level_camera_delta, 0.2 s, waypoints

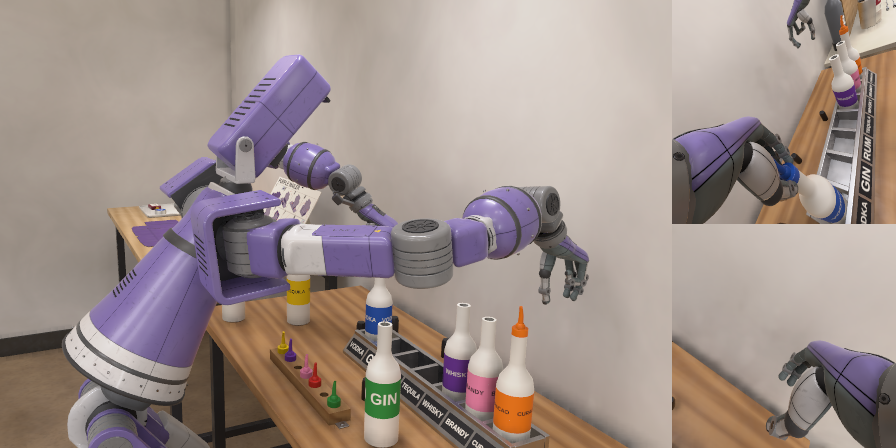R 453 401 1179, 0 100 0, 88 0 48, 52, tips 15 13 124, 24 80 125, 6 80 125, -10 40 66. L 125 432 1550, 1 100 0, -96 1 28, 21, tips 16 -27 124, 24 -63 126, 5 -62 125, -11 -43 56. Base. Camera 703, 0 22 98, 100 -2 0

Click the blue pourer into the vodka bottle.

R500499499500501500501t500500500i500500500m500500500r500500500 L500506500500500500486t502470489i497517494m500512495r500500500 B500500500
